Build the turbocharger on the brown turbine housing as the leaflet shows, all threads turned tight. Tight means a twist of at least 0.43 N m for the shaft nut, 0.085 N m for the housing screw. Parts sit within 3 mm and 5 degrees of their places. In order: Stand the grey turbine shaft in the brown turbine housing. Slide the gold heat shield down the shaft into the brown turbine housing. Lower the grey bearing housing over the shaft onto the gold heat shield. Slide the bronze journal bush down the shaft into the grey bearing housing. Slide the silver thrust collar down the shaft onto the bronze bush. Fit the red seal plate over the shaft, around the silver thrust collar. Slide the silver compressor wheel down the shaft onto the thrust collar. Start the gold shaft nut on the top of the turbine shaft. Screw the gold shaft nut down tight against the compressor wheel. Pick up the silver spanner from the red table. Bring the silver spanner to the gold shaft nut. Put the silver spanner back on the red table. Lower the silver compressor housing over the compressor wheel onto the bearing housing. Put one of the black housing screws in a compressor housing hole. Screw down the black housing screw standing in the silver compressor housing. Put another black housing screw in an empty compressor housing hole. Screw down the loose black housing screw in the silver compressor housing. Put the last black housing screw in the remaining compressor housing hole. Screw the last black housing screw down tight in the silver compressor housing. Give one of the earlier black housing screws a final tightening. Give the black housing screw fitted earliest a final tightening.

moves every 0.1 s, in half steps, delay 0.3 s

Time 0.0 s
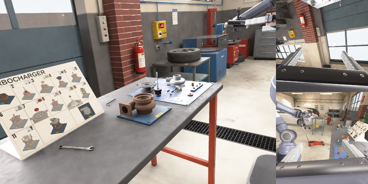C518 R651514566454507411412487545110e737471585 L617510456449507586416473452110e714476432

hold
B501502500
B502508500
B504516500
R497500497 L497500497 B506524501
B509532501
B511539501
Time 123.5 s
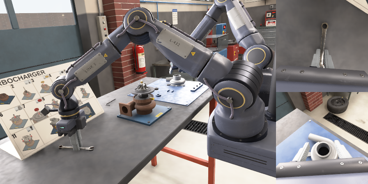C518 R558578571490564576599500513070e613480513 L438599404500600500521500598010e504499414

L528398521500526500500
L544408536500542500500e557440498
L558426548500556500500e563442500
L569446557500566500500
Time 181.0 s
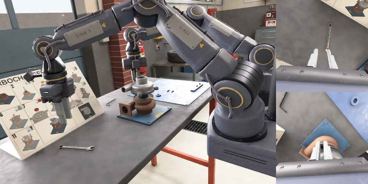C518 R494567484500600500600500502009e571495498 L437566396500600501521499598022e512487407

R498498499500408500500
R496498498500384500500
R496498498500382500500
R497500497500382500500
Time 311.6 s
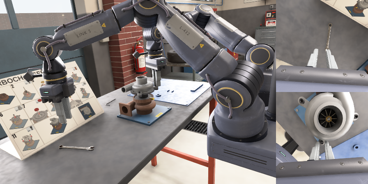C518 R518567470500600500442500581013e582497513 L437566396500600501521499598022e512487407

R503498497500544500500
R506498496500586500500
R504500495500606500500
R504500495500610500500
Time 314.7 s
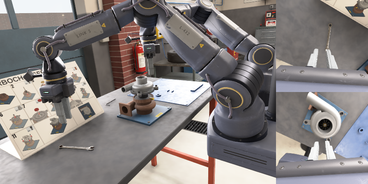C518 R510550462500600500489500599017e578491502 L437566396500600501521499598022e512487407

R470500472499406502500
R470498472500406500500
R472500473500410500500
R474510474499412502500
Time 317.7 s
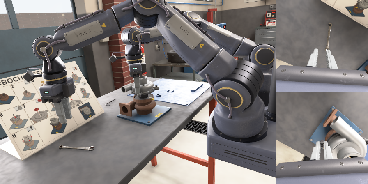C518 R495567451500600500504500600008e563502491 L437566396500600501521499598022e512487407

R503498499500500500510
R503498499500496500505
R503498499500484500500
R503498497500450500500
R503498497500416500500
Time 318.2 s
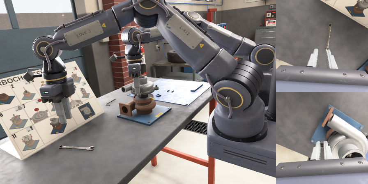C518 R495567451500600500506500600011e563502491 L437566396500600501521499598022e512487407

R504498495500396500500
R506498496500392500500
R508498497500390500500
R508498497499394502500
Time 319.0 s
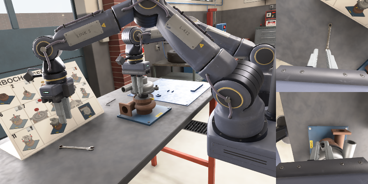C518 R496566450500600500407500536013e561507494 L437566396500600501521499598022e512487407

R502498501500546500500
R499498502500586500500
R498498504500606500500
R500498504500612500500e500494494
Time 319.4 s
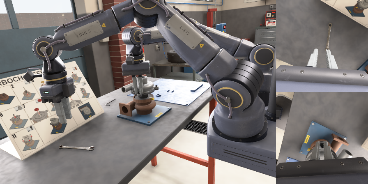C518 R496567449500600500402500522008e561508494 L437566396500600501521499598022e512487407

R502498505500612500500
R503500503500612500500
R503500503500612500500
R503500503500604500500
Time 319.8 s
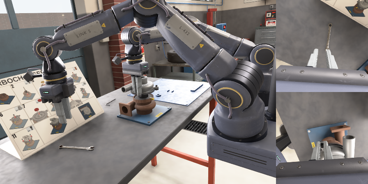C518 R495566450500600500442500582008e561506493 L437566396500600501521499598022e512487407

R501500503500568500500
R502500501500530500500
hold
hold
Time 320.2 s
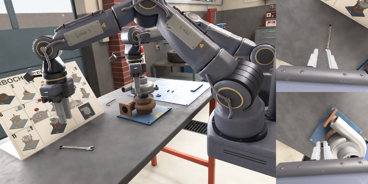C518 R495566451500600500504500600008e562503492 L437566396500600501521499598022e512487407

R503500499500496500510
R503500499500486500506
R503500497499452502500
R504500495499416502500
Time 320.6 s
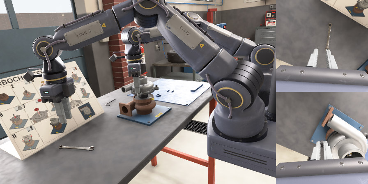C518 R495566451500600500506500600008e562503492 L437566396500600501521499598022e512487407

R504498495500394500500
R506498496500392500500
R505498498500394500500
R507498499500392500500
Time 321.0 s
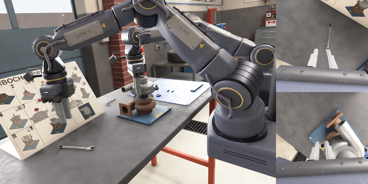C518 R496567450500600500457500590014e561505493 L437566396500600501521499598022e512487407

R508498497500390500500
R507498499500400500486
R506498500500440500500
R504498502500490500500
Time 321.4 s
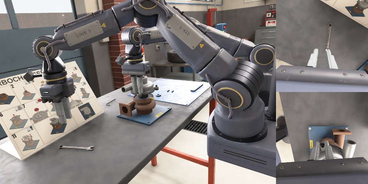C518 R496567449500600500407500536014e561508494 L437566396500600501521499598022e512487407

R502500501500546500500
R498500499500584500500
R497498501500602500500
R498496504499606502500
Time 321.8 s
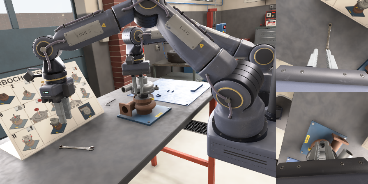C518 R497567449500600500403500523014e560509495 L437566396500600501521499598022e512487407

R500498506499608502500
R500498504500608500500
R500498504500608500500
R502498505500600500500
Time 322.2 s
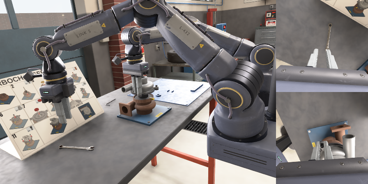C518 R496567450500600500443500582009e561506493 L437566396500600501521499598022e512487407

R503498503500566500500
hold
hold
hold
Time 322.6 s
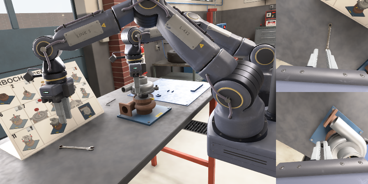C518 R495566451500600500504500600008e562503492 L437566396500600501521499598022e512487407

R504500502500502500510
hold
hold
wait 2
R502498501
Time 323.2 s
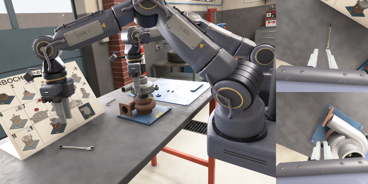C518 R495566451500600500507500600015e562503492 L437566396500600501521499598022e512487407

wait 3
R504474502
R503446503
R503420514502504501500
R501418529500510500500
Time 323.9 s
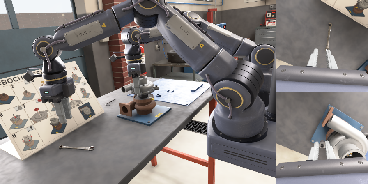C518 R495566451500600500507500600017e563502491 L437566396500600501521499598022e512487407

R498444558500522500500
R496476587500532500500
R494496608500538500500
R495502606500538500500
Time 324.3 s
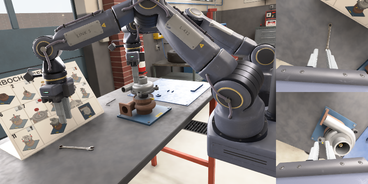C518 R495552455500600500512500599018e565498491 L437566396500600501521499598022e512487407

R496514592500534500500
R499530571500526500500
R499548543502516501500
R502558516
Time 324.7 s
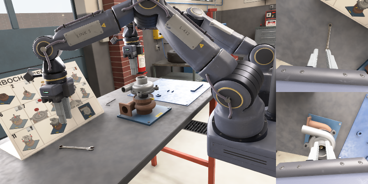C518 R493551476500600500537500593018e569499498 L437566396500600501521499598022e512487407

R504558502
R503548499
R503530499
R503514499
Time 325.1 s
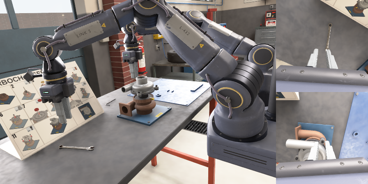C518 R493561483500600500546500589018e569502503 L437566396500600501521499598022e512487407

hold
hold
R504498502500500500482
hold
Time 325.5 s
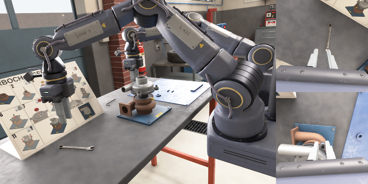C518 R493567483500600500546500589018e568504503 L437566396500600501521499598022e512487407

hold
R503498499
hold
hold
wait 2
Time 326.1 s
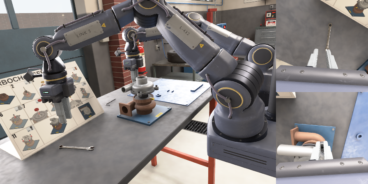C518 R493567483500600500546500589007e568504504 L437566396500600501521499598022e512487407

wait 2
R504500500499544502500
R506500502499586502500
R506500502498608499500
R507500499498608499500
R508500497498606499500
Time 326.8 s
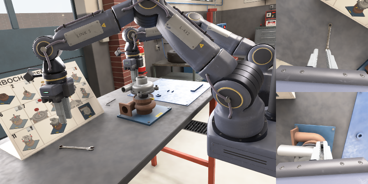C518 R493566483500600501561500579007e569502503 L437566396500600501521499598022e512487407

R514500488498598499514
R510500487496560498500
R506500485496518498500
R504502486496472498500
